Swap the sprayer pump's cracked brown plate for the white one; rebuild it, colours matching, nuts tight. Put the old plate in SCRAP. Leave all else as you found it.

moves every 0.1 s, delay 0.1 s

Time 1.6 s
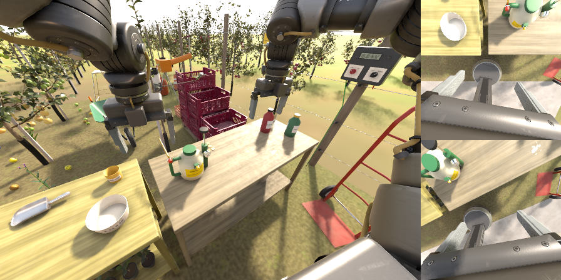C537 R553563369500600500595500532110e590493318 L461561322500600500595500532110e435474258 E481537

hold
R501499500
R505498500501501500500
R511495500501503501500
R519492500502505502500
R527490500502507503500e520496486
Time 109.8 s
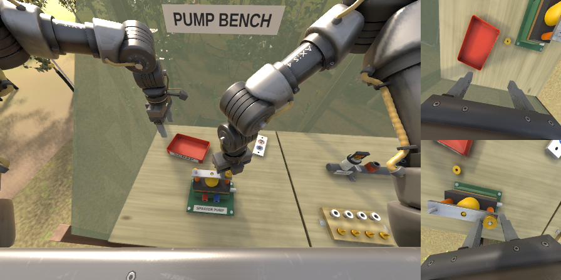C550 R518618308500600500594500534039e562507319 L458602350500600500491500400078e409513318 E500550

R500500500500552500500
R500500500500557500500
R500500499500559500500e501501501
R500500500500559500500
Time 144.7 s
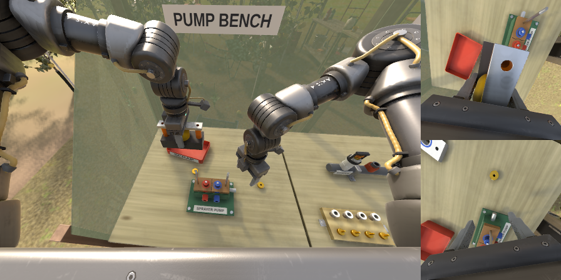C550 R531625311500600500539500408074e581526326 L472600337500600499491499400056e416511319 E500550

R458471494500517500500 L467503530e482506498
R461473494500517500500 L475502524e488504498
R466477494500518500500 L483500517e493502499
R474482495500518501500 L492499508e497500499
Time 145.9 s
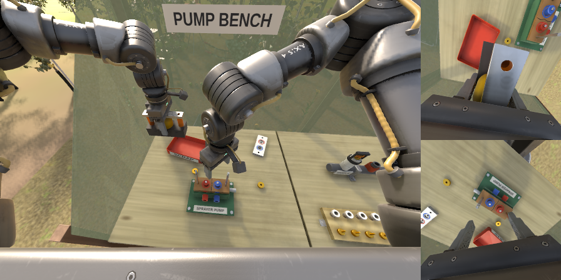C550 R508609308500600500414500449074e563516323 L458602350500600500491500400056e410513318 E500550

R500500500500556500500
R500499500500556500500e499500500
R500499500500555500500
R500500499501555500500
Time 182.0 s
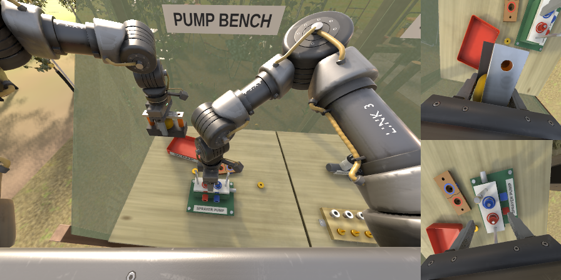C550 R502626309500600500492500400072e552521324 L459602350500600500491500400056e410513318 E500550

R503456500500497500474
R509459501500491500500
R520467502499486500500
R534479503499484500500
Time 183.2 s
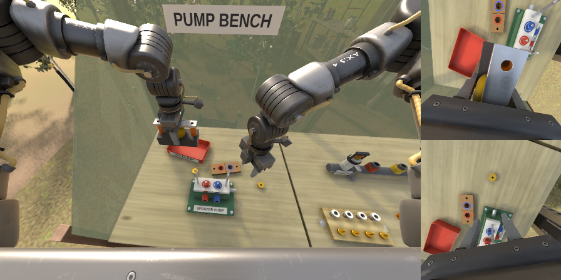C550 R540621313500600500545500411046e593521321 L476601334500600500491500400056e421511320 E500550

R530545503500483500500 L542500460e537497503
R528547503501483499500 L541501460e540499502
R526546503501484499500 L539504463e541501501
R523542502501484500500e524544497 L535506467e540502500
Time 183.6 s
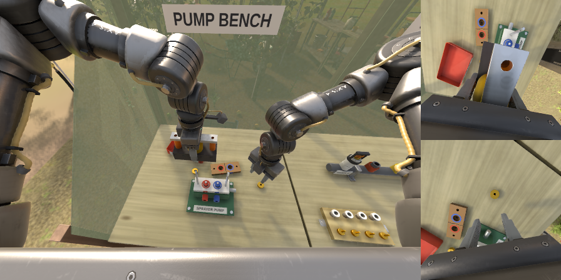C550 R551638314500600500563500422046e600533322 L491602320500600500491500400056e433510321 E500550

R518535502500484500500e524540494 L526509475e532505500
R513527501500483500500 L516512484
R508516501500487500500 L507510492
R502507500500493500500 L501505497
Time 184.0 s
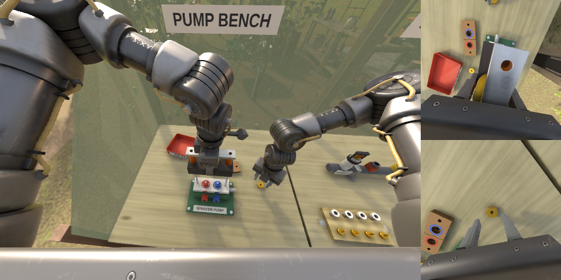C550 R559653315500600500579500439046e608549321 L502606310500600500491500400056e446512321 E500550

hold
hold
hold
hold
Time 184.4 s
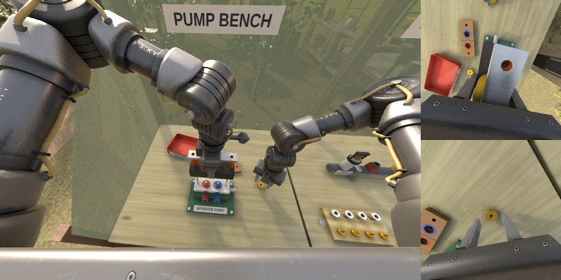C550 R560655315500600500583500444046e610551320 L503608309500600500491500400056e448514322 E500550

hold
hold
hold
hold
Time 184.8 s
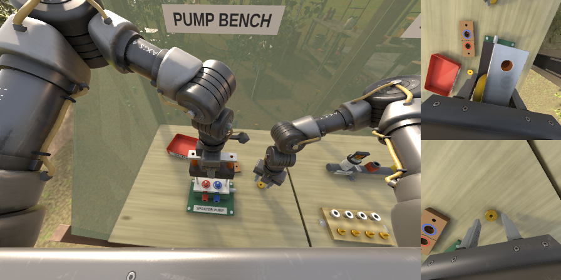C550 R560655315500600500583500444046e610551320 L503608309500600500491500400056e448514322 E500550

L501500499
L500503499
L500505500
L500506500
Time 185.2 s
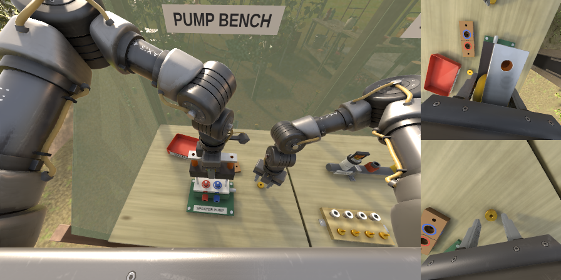C550 R560655315500600500583500444046e610551320 L503609309500600500491500400056e448515322 E500550

L500508500
L499510499
L500509499
L500506499
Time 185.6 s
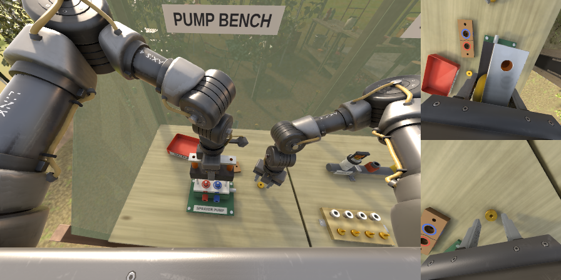C550 R560655315500600500583500444046e610551320 L503613309500600500491500400056e449517323 E500550

L500504500
L500504500
L500502499
hold
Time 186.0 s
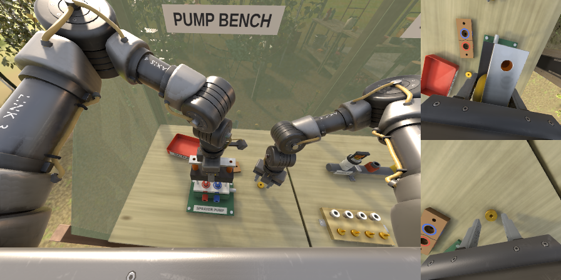C550 R560655315500600500583500444046e610551320 L503616309500600500491500400056e450520324 E500550

hold
hold
L499502500
L499507500
L500508500
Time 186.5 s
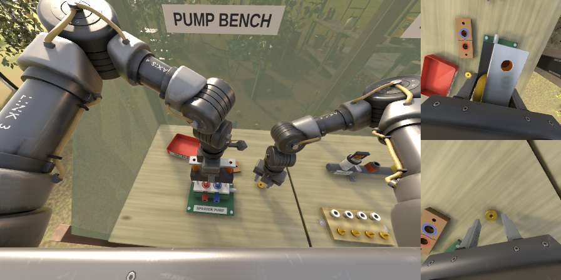C550 R560655315500600500583500444046e610551320 L503617309500600500491500400056e450521325 E500550

L500506500
L500505500
L500504499
L500502499
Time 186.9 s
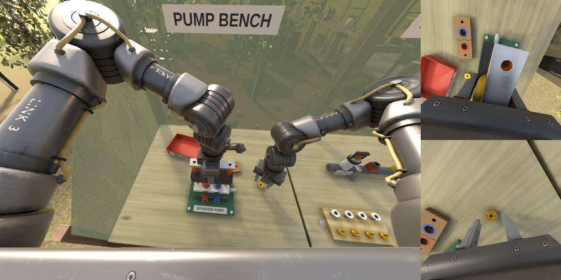C550 R560655315500600500583500444046e610551320 L503620309500600500491500400056e451524325 E500550

hold
hold
hold
R501505499 L500501500
R501510499 L500505500
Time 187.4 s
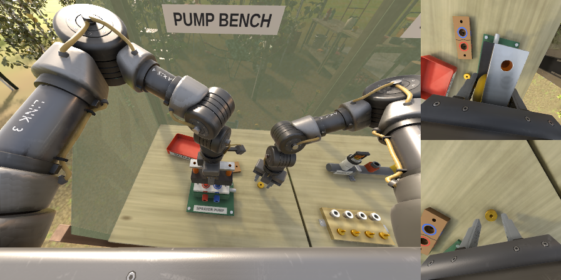C550 R560655315500600500583500444046e610551320 L503621309500600500491500400056e451524325 E500550

R501514499 L500511500
R500514500 L500515500
R500512500 L500516499e505511502
R500509500 L500513499e503509502
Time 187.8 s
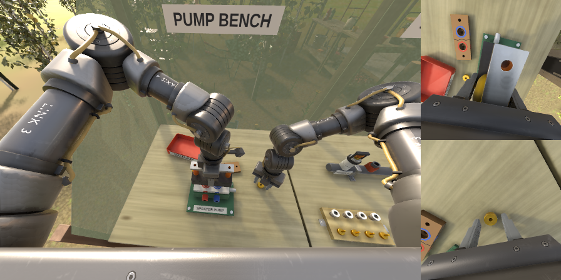C550 R560660315500600500582500443046e610556320 L503627309500600500491500400056e452529326 E500550

R500505499 L500509499e503507501
L500506499e501505501
L500505499e501505501
L499506500e500504501
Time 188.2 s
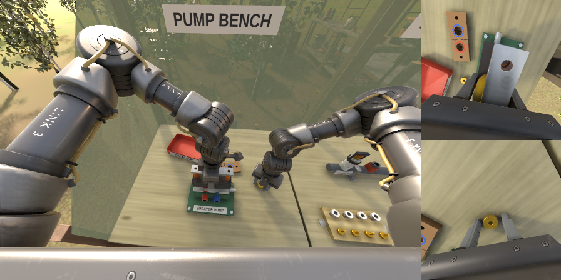C550 R560662315500600500583500444046e609557320 L503631309500600500491500400056e453532327 E500550

L499508500
L500509500
L500510499
L500509500
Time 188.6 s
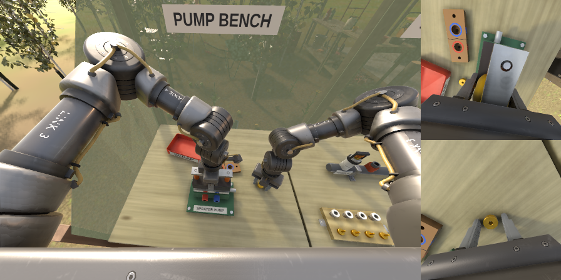C550 R560662315500600500583500444046e610557320 L503635309500600500491500400056e454535328 E500550

L500507500
L500504500
hold
L500499499
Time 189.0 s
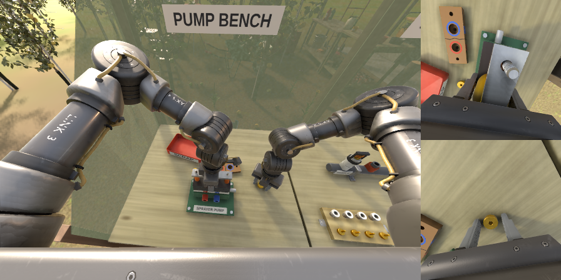C550 R560662315500600500583500444046e610557320 L503638309500600500491500400056e454538328 E500550

hold
hold
R500499500500500500460 L500500499500500500518
R500499500500500500460
R500500500500500500460
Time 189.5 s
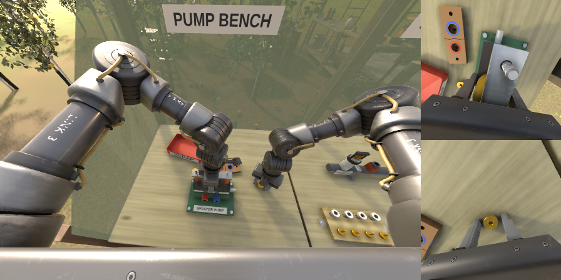C550 R560662315500600500583500444037e610557320 L503638309500600500491500400073e454538328 E500550

R500500499500500500462
hold
R500500500
L500495500
L500487500
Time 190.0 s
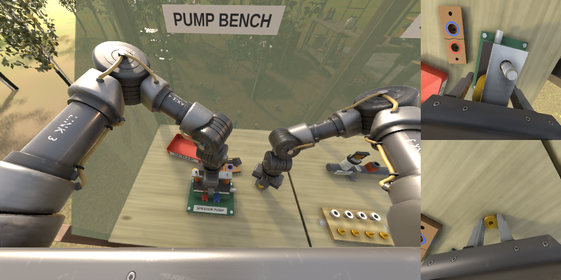C550 R560662315500600500583500444027e610557320 L503638309500600500491500400074e454537328 E500550

L500476500
L500465501
R499496500 L499458501e492465492
R499489500501499500500 L500455500e491461490
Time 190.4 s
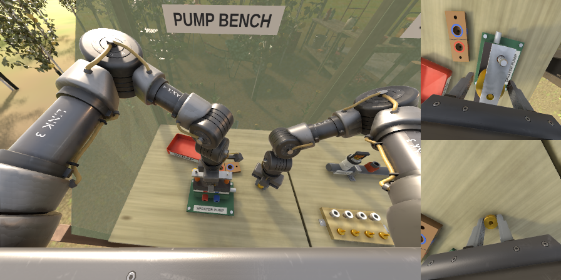C550 R560662315500600500583500444027e610557320 L503627309500600500491500400074e451527326 E500550

R497478499500495500500 L499457500500497500472
R493467498500489500500 L496460502500491500500
R487460498500486500500 L491468507500486500500
R483455497500485500500 L485475514500483500500
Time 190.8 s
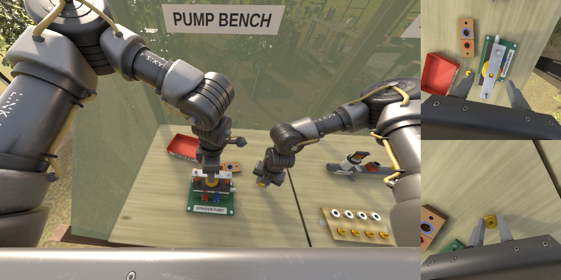C550 R558652315500600500588500452027e608547321 L501610310500600500500500400054e445514322 E500550

R480453497500485499500e481458504 L480482519500482500500
R478452497500485499500e478455502 L477486521499482500500
R477454496499486500500e478457499 L476491522500482500500
R476454495499485500500 L476493522500481500500
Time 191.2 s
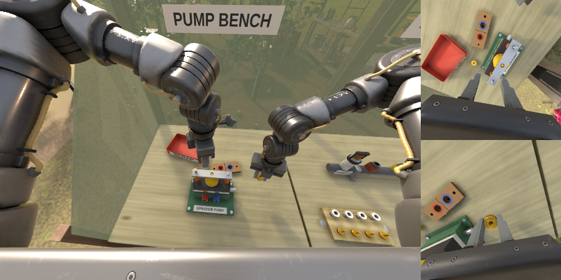C550 R550632313500600501596500472027e600529321 L494602317500600500525500403046e434511321 E500550

R474455495500485500500 L476495523500481500500
R471456495500485500500 L475497523500481501500
R468460494500485500500 L475498523500481501500
R464463493499485500500 L475499523500481500500
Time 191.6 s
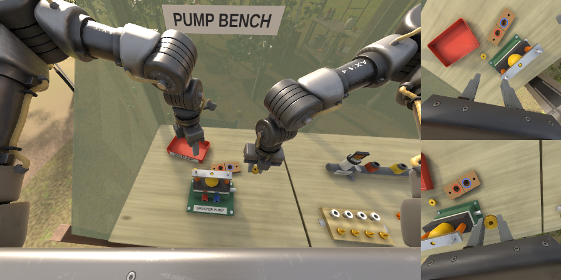C550 R539614312500600501600500493027e590514319 L484601327500600500550500413046e424512321 E500550

R461472493499485500500e465475495 L474500523500482500500e480497495
R460484494500486500500e462484498 L475500523501482500500e484490493
R465494494500485500500e465493502 L475500523501482500500e485494494
R473500495500485501500e473500503 L476501523500481500500e484501497
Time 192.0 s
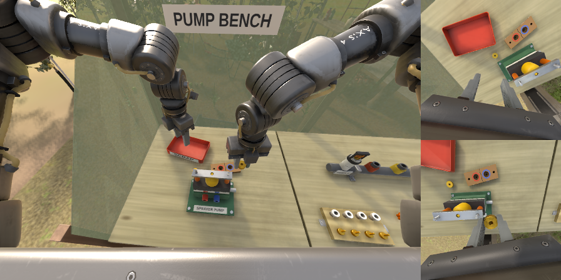C550 R523604309501600500599499514027e575507319 L473601337500600500571500430046e417510319 E500550

R484503497500489501500e484502502 L476501523500481500500
R493503499500494501500 L476502523500481500500
L478501521500482500500
L481501518501481501500
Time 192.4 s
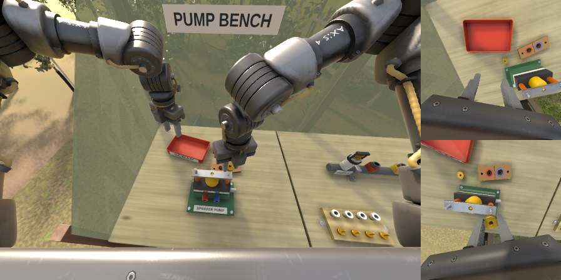C550 R517605308500600500596500528027e571507319 L463601346501600499587499451046e411513318 E500550

L487501512501485501500
L494501505
L498500501500498500500
hold
